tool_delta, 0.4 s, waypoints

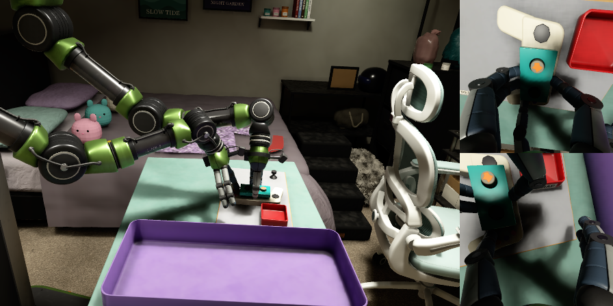R 38 539 916, 40 88 -25, -18 -19 -96, 126, tips 0 -75 145, 12 74 147, -12 74 147. L 109 545 962, 1 99 10, -8 10 -99, 43, tips 0 29 144, 12 -31 146, -12 -31 146. Base. Camera 1399, 2 41 91, 100 -5 0

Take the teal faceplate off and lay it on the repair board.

R492499515492498498500t500499499 L502499496494499500485t500457476i500538484m500538484 B500500500
